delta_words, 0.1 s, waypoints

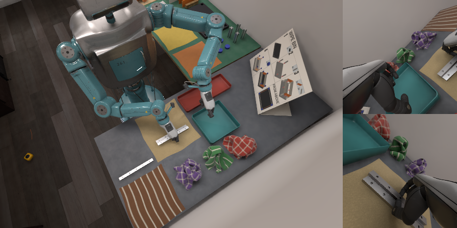R -39 1015 353, 0 100 0, 51 0 -86, 4, tips 18 34 106, 18 60 107, 7 45 62. L 142 898 455, 0 100 0, -45 0 89, 32, tips 15 -15 109, 15 -79 109, 6 -44 74. Base. Camera 1781, -4 90 44, 100 5 0

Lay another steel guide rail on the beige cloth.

R left 2 away 2 cw 2 close 4t500505498i500496498m500499501 L down 1t500500500i500500500m500500500 B500500500
